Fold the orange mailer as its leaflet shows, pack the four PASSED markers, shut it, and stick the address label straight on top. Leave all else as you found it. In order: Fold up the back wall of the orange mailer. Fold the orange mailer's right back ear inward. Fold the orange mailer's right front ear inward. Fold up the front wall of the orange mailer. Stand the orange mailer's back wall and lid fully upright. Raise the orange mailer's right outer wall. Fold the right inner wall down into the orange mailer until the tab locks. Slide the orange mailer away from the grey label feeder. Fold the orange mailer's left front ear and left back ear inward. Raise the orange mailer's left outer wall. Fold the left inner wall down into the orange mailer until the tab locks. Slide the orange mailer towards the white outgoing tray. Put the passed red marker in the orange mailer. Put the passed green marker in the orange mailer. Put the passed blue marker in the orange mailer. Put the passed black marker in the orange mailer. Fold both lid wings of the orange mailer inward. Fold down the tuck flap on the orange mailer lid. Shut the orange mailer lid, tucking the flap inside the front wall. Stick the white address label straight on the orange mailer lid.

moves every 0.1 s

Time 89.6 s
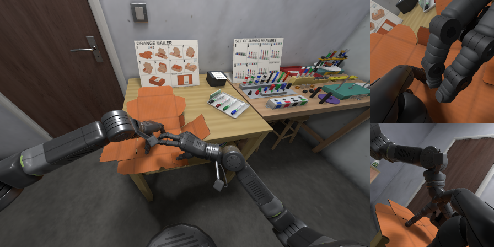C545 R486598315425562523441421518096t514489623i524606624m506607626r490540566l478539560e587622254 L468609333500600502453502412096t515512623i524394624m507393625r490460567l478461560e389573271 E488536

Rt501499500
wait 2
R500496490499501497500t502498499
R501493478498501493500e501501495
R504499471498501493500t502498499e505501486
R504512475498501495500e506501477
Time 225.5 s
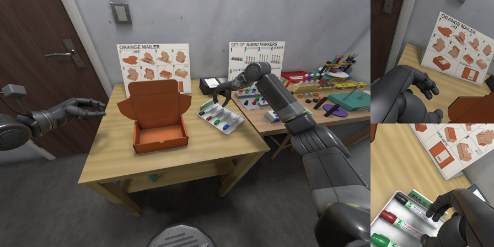C545 R546593382500600501433499574030t515524625i524569625m507569625r490540566l479539560e598571301 L421574341578547541547500412025t514473624i524433626m506433625r490459566l479461560e365569228 E488536

R491536493
R497534497
R500526499
R500515499
R500505499
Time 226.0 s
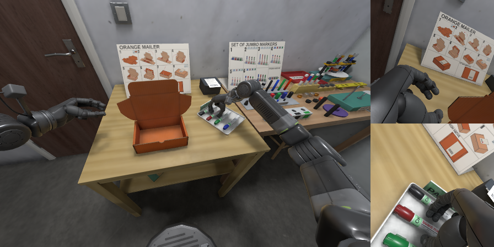C545 R543608381498600501433498574030t515524625i524569625m507569625r490540566l479539560e598578298 L421574341578547541547500412025t514473624i524433626m506433625r490459566l479461560e365569228 E488536

hold
hold
Rt500506500i500495500m500496500
hold
Rt500506500i500495500m500496501
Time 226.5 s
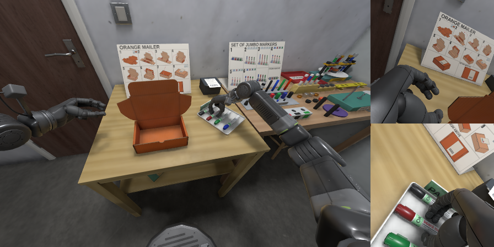C545 R543608381498600501433498574022t515528625i524565625m507566625r490540566l479539560e598578298 L421574341578547541547500412025t514473624i524433626m506433625r490459566l479461560e365569228 E488536

Rt500506500i500495500m500496501
Rt500506500i500495500m500495500
Rt500506500i500495500m500494500
Rt500502500i500499500m500494500
Rt501507498i500498499m500498499
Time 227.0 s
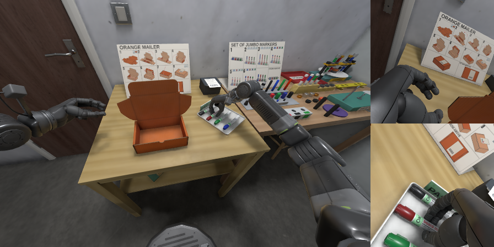C545 R543608381498600501433498574014t515531626i524561626m507560627r490540566l479539560e598578298 L421574341578547541547500412025t514473624i524433626m506433625r490459566l479461560e365569228 E488536

Rt501513496i499495498m499496497r500500498l500501498
Rt502519494i499492498m499493496r500500497l501500497
Rt502518494i498492497m499492496r500500497l501501497
Ri498491497m500491496r500500497l501501497
Rr500500497
Rr500500497l500500498
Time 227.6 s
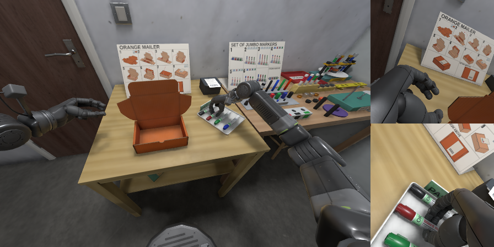C545 R543608381498600501433498574012t515534625i523560625m507561625r490540561l479540555e598578298 L421574341578547541547500412025t514473624i524433626m506433625r490459566l479461560e365569228 E488536

hold
R500498499r500501497l500500498
R500489499
R499476498r500501498l500501498
R490457493501501500500
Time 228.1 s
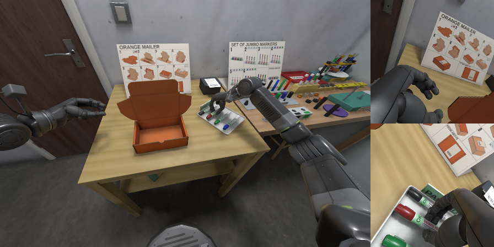C545 R543603380498600501433498574012t515534625i523560625m507561625r490541557l478541552e598576298 L421574341578547541547500412025t514473624i524433626m506433625r490459566l479461560e365569228 E488536

R480447483502502500500r500501499
R471454467504506502500 L500499499
R467471452506509503500r499501499l500501499e514497490
R461487443507512504500
R455493444509514505500
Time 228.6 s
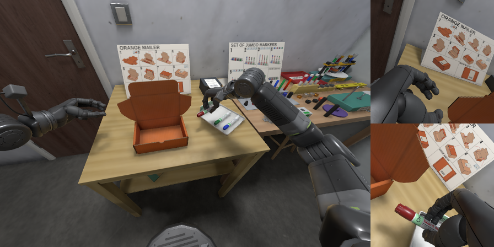C545 R527587362496599511445488582012t515534625i523560625m507561625r490542556l478542551e602573297 L421574342578547541547500412025t514473624i524433626m506433625r490459566l479461560e365569229 E488536

R444499454509515506500
R434499466509515506500
R427499476509515505500
R424499479510515505500
R423500481510515505500e417512523
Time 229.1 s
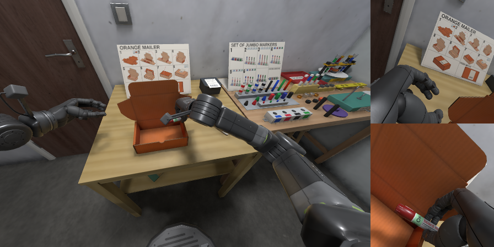C545 R493587348492595529469470590012t515534625i523560625m507561625r490542556l478542551e580582306 L421574342578547541547500412025t514473624i524433626m506433625r490459566l479461560e365569229 E488536

R428503483509514505500e420508515
R449516491506510503500e445510504
R474531500e478516495
R490541507e498519491
R493541508e501518490
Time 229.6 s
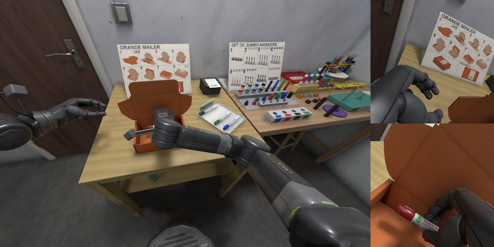C545 R474600347493593536481463591012t515534625i523560625m507561625r490542556l478542551e558589308 L421574342578547541547500412025t514473624i524433626m506433625r490459566l479461560e366569229 E488536

R495533505e502514492
R498522501
R501511499
hold
hold
R501501500500500500500
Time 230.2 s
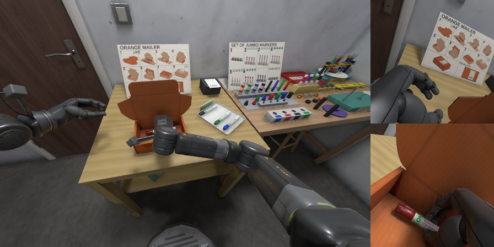C545 R472608348492593537480463591011t515534625i523560625m507561625r490542556l478542551e558593306 L421574342578547541547500412025t514473624i524433626m506433625r490459566l479461560e366569229 E488536

hold
Rt501509498i500496499m499496499
R502501499t501500500i500499500m500499500
Rt500499500i500501500m500501500
Rt500498500i499501500m500501499
Rt500497500i499501499m500501499
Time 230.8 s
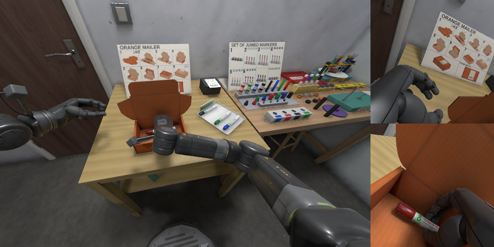C545 R472608348492593537480462591014t515534624i524563626m507563626r490542556l478542551e558593306 L421574342578547541547500412025t514473624i524433626m506433625r490459566l479461560e366569229 E488536

Rt500495500i500502499m500502499
Rt500490500i500505499m500505499r500500503l501498502
Rt500489501m500505500r500499504l500499502
Rt500489501i500502500m499505500r501497504l501498505
Rt500489501i500499500m499504500r500499505l500500504
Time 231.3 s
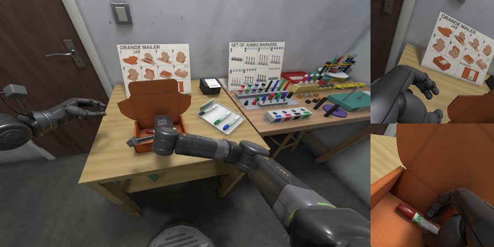C545 R472608347492593537481462591021t515531623i523568625m507567625r490541560l478540554e558593306 L421574342578547541547500412025t514473624i524433626m506433625r490459566l479461560e366569229 E488536

Rt500489501r500500504l500499502
Rt500492502m500501501r500500505l500499504
R502500500t500499501m500499500r500500503l501499503
Rt500506499i500497499m500496499r500500499l501500500
R505491498t501513497i500494498m500493497r500500497l501501497
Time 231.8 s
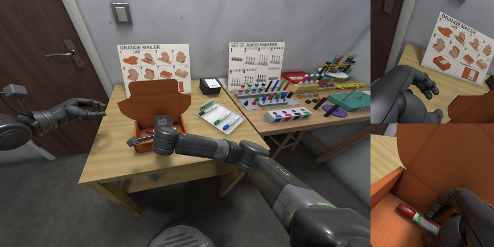C545 R472608348492593537480463591020t515531623i523566625m506567625r490540565l479539559e558593306 L421574342578547541547500412025t514473624i524433626m506433625r490459566l479461560e366569229 E488536

R512474494m500494498r500500497
R517457491t499492503i500503502m500503502r500500502l500500502e508483509
R520452490r500500502l500500502e508479510
R530460496498497499500t499489503r500500502e522481507
R548477506495493498500t500496500i500501500m500501500r500500501l500500501e548486498
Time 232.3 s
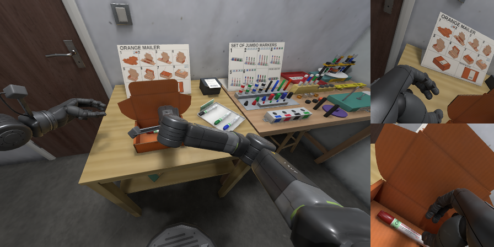C545 R481591344492593536479463591023t515528625i523566626m506567626r490540565l479540558e563586309 L421574342578547541547500412025t514473624i524433626m506433625r490459566l479461560e366569229 E488536

R565488515493489496500e569487489
R571493518492488496500e574484481
R570493520492487496500
R569493523492487496500
R566495528491487496500
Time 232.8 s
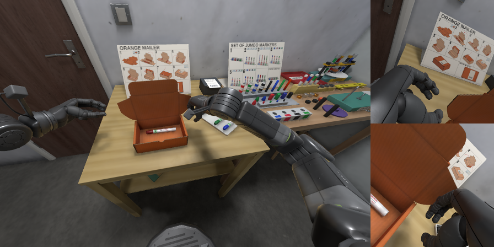C545 R513587353493597522459477588024t515527624i523567626m506567625r490540566l479539559e596578300 L421574342578547541547500412025t514473624i524433626m506433625r490459566l479461560e365569229 E488536

R565495533491488496500
R563495537492488496500
R564495539492487495500
R564496539492487495500
R563496538492487496500
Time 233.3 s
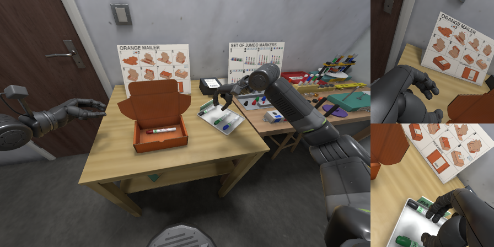C545 R545585371497600506440494579024t515527624i523567626m506567625r490540566l479539559e607569294 L421574342578547541547500412025t514473624i524433626m506433625r490459566l479461560e365569229 E488536

R549497529494489497500
R525498514497494498500
R507499503
hold
hold
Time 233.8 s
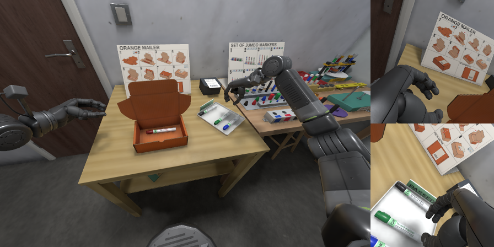C545 R558585378500600500432500573024t515527624i523567626m506567625r490540566l479539559e605566297 L421574342578547541547500412025t514473624i524433626m506433625r490459566l479461560e365569228 E488536

R495514496t500497500i500502500m500503500
R489528493501500500500
R486537491501500501500m500502500
R487535491
R492536494
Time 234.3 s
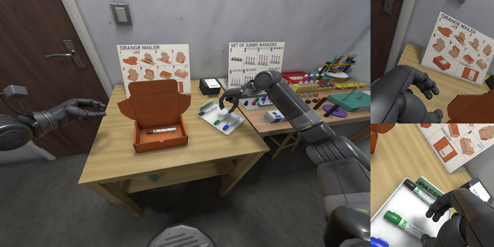C545 R554597376499600501432498573029t515524624i523569626m506569625r490540566l479539559e607572293 L421574342578547541547500412025t514473624i524433626m506433625r490459566l479461560e365569228 E488536

R496534497e503511493
R499526499
R500515499
R501506499
hold
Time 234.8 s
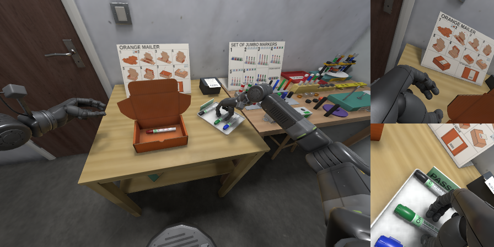C545 R553609375499600501432498573029t515524624i523569626m506569625r490540566l479539559e607576291 L421574341578547541547500412025t514473624i524433626m506433625r490459566l479461560e365569228 E488536

hold
hold
Rt500504500i500495500m500495500
hold
Rt500504500i500494500m500495500
Rt500504500i500494500m500495500
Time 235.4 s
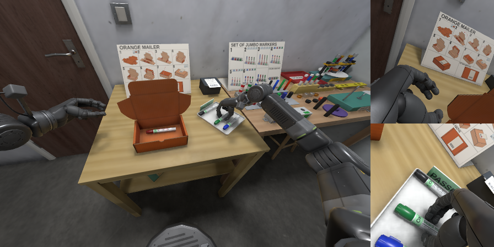C545 R553609375499600501432498573021t515527624i523563626m506564625r490540566l479539559e607576291 L421574342578547541547500412025t514473624i524433626m506433625r490459566l479461560e365569229 E488536

Rt500504500i500494500m500495500
Rt500504500i500494500m500495500
Rt500505500i500494500m500495500
Rt500499500i500499499m500495500
Rt501505499i499496499m500499499
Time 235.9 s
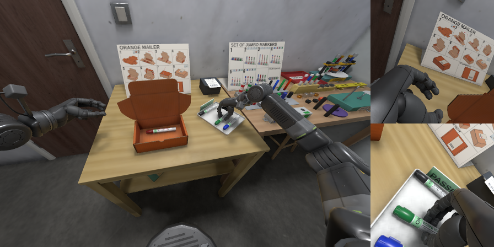C545 R553608375499600501432498573014t515528625i524557626m506558626r490540566l479539559e607575291 L421574342578547541547500412025t514473624i524433626m506433625r490459566l479461560e365569229 E488536

Rt501512497i499494498m500497498r500501498l500500498
Rt502518495i499492497m500495497r500500497
Ri499492497m500494497r500500497l501500497
Rt502518495i498490497m499492497r500500497
Rr500500497l501501498
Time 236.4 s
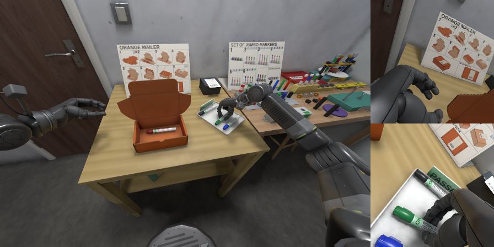C545 R553609375499600501432498573012t515530625i524556626m506558625r490540562l479539556e607576291 L421574342578547541547500412025t514473624i524433626m506433625r490459566l479461560e365569229 E488536

Rr500500497l500501498
Rr500500497l500500498
Rl500500498
R500498499r500501497l500501498
R500489499
R499477499
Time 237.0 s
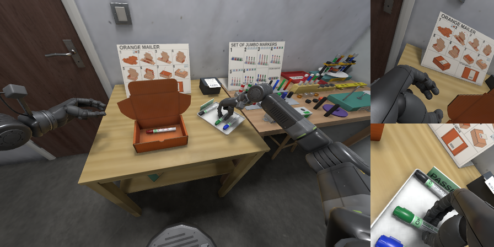C545 R553608375499600501432499573012t515530625i524556626m506558625r490541557l479541552e607575291 L421574342578547541547500412025t514473624i524433626m506433625r490459566l479461560e365569228 E488536

R490459496r499501499l500501499
R479451489501501500500
R467456480501504501500
R459470473501507501500r500502499
R452484466501510501500
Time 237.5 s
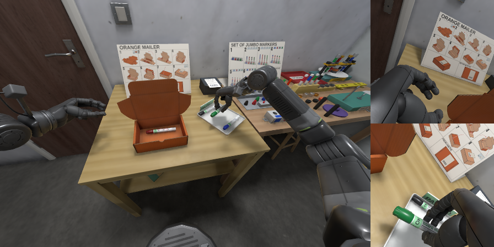C545 R541589368498600503436497577012t515530625i524556626m506558625r490542556l478542551e606571295 L421574342578547541547500412025t514473624i524433626m506433625r490459566l479461560e365569228 E488536

R448492463502512501500
R445496461502513501500
R443497464502513501500e471504520
R441498469501513501500
R438498475501513502500
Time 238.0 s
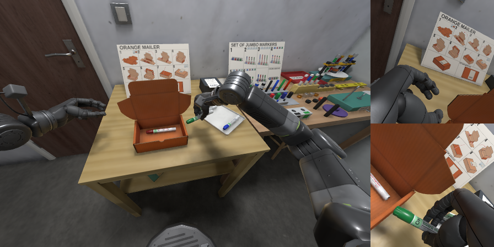C545 R514587352498600506454493588012t515530625i524556626m506558625r490543556l478542551e594573303 L421574342578547541547500412025t514473624i524433626m506433625r490459566l479461560e365569229 E488536

R434499481501513502500
R433500485502514501500
R433500487502514501500
R437502488502513501500
R455517491e454504504
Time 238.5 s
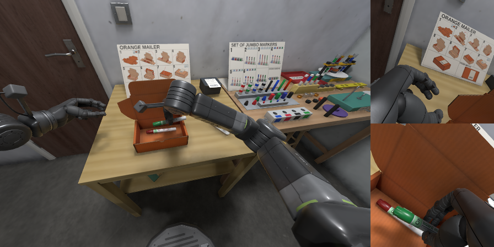C545 R481587344498600509476490596012t515530625i524556626m506558625r490543556l478542551e561575314 L421574342578547541547500412025t514473624i524433626m506433625r490459566l479461560e366569228 E488536

R478533494501503500500e483513496
R493544497e500521492
R495543498e501522491
R497534499
R499522499
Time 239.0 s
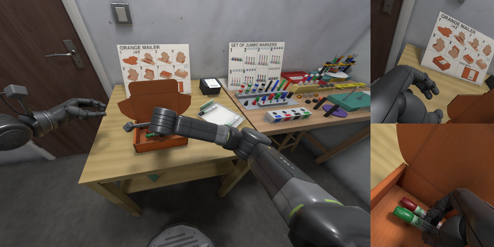C545 R473606343498599510478490597012t515530625i524556626m506558625r490543556l478542551e556583311 L421574342578547541547500412025t514473624i524433626m506433625r490459566l479461560e365569229 E488536

R501510499
hold
hold
hold
Rt502509498i499495498m500496498
Rt501500500i500499500m500499500
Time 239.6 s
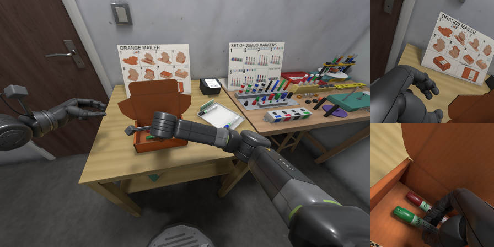C545 R473609343498599510478489597012t515530625i524557626m506558626r490543556l478542551e557584310 L421574342578547541547500412025t514473624i524433626m506433625r490459566l479461560e366569229 E488536

Rt500499500i500501500m500501500
Rt500498500i500501500m500502500
Rt500498500i500502500m500502500
Rt500497500i499502500m500502500
Rt500493500i499510499m500507499r500498503l501498502
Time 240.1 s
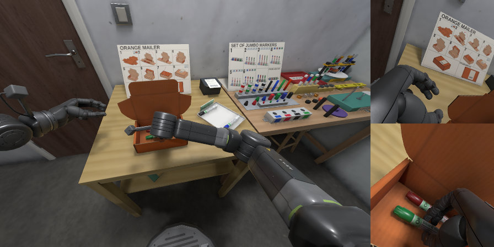C545 R473609343498599510478489597016t515529624i524560627m506561626r490543556l478542551e557584310 L421574342578547541547500412025t514473624i524433626m506433625r490459566l479461560e366569229 E488536

Rt500492500i500508499r500499503l500499503
Ri500505499r500498506l501498505
Rt500494500m500503500r500499504l500499504
Rm500501500r500500502
R501500499r500500502l500500502
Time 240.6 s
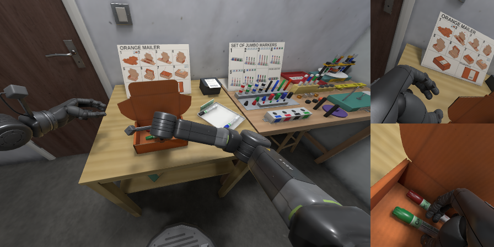C545 R473609343498599511478489597029t515523624i524567625m506567625r490541562l478540557e557584310 L421574342578547541547500412025t514473624i524433626m506433625r490459566l479461560e366569229 E488536

Rm500500501
Rt500497501r500500502l500500502
R505490499r500500502
R510473501t500499501l501500501
R515457503t500502500
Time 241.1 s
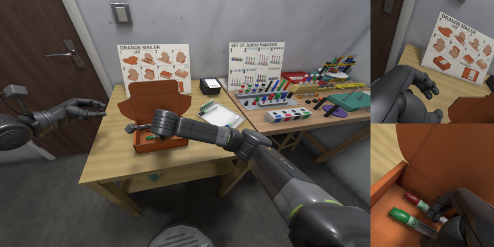C545 R475605343498599510478490597031t515521625i524567625m506567626r490541565l478539559e558583311 L421574342578547541547500412025t514473624i524433626m506433625r490459566l479461560e366569229 E488536

R517450503t500505500r500499501e506475510
R529459504499498500500t500505500e521479506
R550475508498493499500t500504500e548488497
R569489512498489499500e570495486
R577493513498487499500
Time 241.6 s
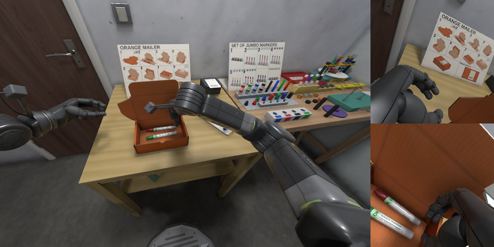C545 R490589346498600509472491596026t515526625i524567625m506567626r490540566l479540559e575575311 L421574342578547541547500412025t514473624i524433626m506433625r490459566l479461560e366569229 E488536

R578493515498487499500
R574494517498488499500
R573495521497488499500
R574496525497487499500
R575496527498487499500
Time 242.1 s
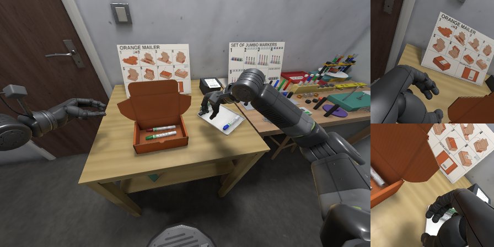C545 R531586356498600504450496587025t515527625i524567625m506567626r490540566l479540559e605570295 L421574342578547541547500412025t514473624i524433626m506433625r490459566l479461560e365569229 E488536

R575496527498487499500
R574496526498487498500
R574496527498487498500
R558497521499489499500
R531498511
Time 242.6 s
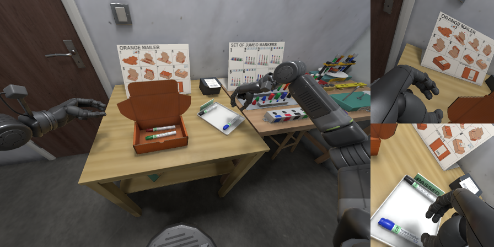C545 R566585369499600500433499574025t515527625i524567625m506567626r490540566l479540559e614566288 L421574342578547541547500412025t514473624i524433626m506433625r490459566l479461560e365569229 E488536

R508499502500498499500
hold
hold
hold
hold
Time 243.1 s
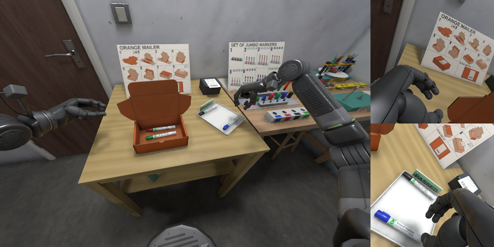C545 R568585370500600500432500573025t515527625i524567625m506567626r490540566l479540559e614566288 L421574342578547541547500412025t514473624i524433626m506433625r490459566l479461560e365569229 E488536

R494513496t500498500i500502500m500502500e504502495
R488527492501500501500
R486537490501501501500
R487535491502501501500
R492536494
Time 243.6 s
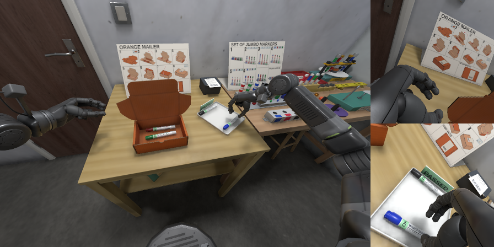C545 R563597367499600501432498574029t515525625i524569625m506569626r490540566l479540559e617568283 L421574341578547541547500412025t514473624i524433626m506433625r490459566l479461560e365569228 E488536

R496534497
R499526499
R500515499
R500506499
hold
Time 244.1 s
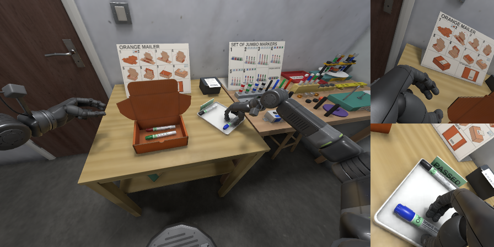C545 R563608366499600502432498574029t515525625i524569625m506569626r490540566l479540559e617572281 L421574341578547541547500412025t514473624i524433626m506433625r490459566l479461560e365569228 E488536

hold
R500500499
hold
Rt500506500i500495500m500494500
hold
Rt500506500i500495500m500494500
Rt500506500i500495500m500494500
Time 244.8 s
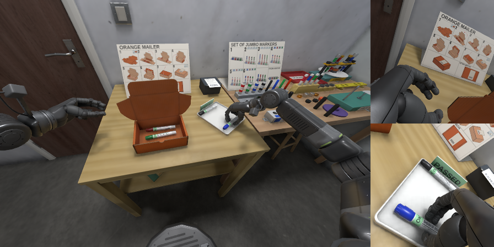C545 R563608366499600502432498574019t515529625i524564625m506563626r490540566l479540559e617572282 L421574342578547541547500412025t514473624i524433626m506433625r490459566l479461560e365569229 E488536

Rt500506500i500495500m500494500
Rt500506500i500494500m500494500
Rt500501499i500494500m500499499
Rt501509498i499497499m500496498
Rt502515495i499496497m500493496r500500497l500500498
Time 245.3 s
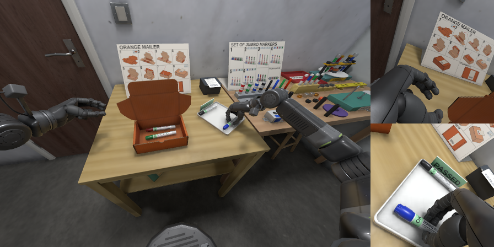C545 R562608366499600502432498574014t515530625i524559626m506559626r490540566l479540559e617572282 L421574342578547541547500412025t514473624i524433626m506433625r490459566l479461560e365569229 E488536

Rt502521493i499494497m500491496
Ri499493497r500500497l501500497
Rt502518494r500500497
Rm499491496r500500497l501500498
Rr500500497l500500498
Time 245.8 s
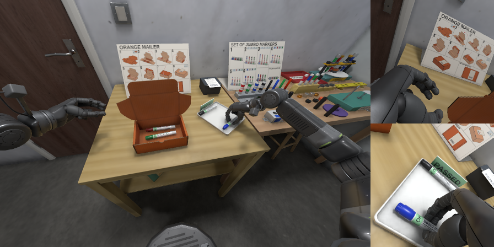C545 R563608366499600502432498574012t515533625i524560625m507559626r490540561l479540556e617572281 L421574342578547541547500412025t514473624i524433626m506433625r490459566l479461560e365569229 E488536

hold
R500498499r500501497l500500498
R500489499
R498477499l500501498
R489459496
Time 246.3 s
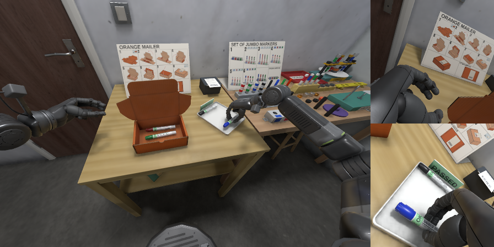C545 R562603366499600502432498574012t515533625i524560625m507559626r490541558l479540552e617571282 L421574341578547541547500412025t514473624i524433626m506433625r490459566l479461560e365569228 E488536

R476450491500501501500r499501499
R461456486501504501500
R450472482502507501500r500501499l500501499
R440487478503510501500e483502518
R435494477503512502500
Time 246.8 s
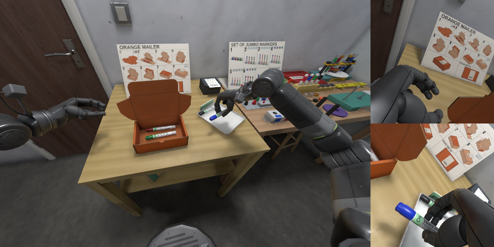C545 R539588358498600505441495580012t515533625i524560625m507559626r490542556l478542551e612569289 L421574342578547541547500412025t514473624i524433626m506433625r490459566l479461560e365569229 E488536

R432497476503513502500r499502499
R431498476503513502500
R432498476503513502500
R433498476503513502500
R433498476504513502500
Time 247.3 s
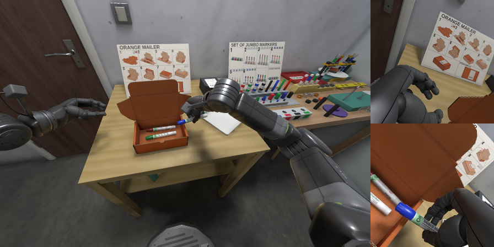C545 R509588349497599510458489590012t515533625i524560625m507559626r489543556l478542551e591575304 L421574342578547541547500412025t514473624i524433626m506433625r490459566l479461560e365569229 E488536

R432498476504513502500
R433499476504513502500e426501522
R436501477503513502500e427499515
R456513484502508502500
R478526492501503501500
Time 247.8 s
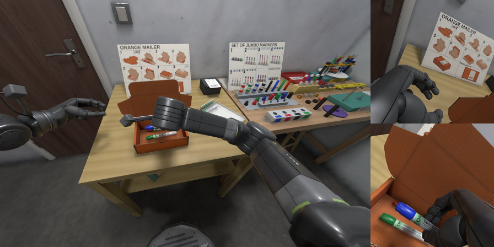C545 R477591338497598517478483596012t515533625i524560625m507559626r489543556l478542551e559577313 L421574342578547541547500412025t514473624i524433626m506433625r490459566l479461560e366569229 E488536

R493535497
R495535498
R496529498
R499521499
R500510499
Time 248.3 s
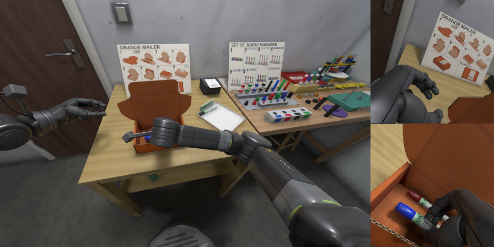C545 R475605338497598517478483596012t515533625i524560625m507559626r489543556l478542551e558585310 L421574342578547541547500412025t514473624i524433626m506433625r490459566l479461560e366569229 E488536

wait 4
R502499499
hold
hold
hold
Rt501513496i499494498m499493497
R501498500t500505499i500498499m500498499
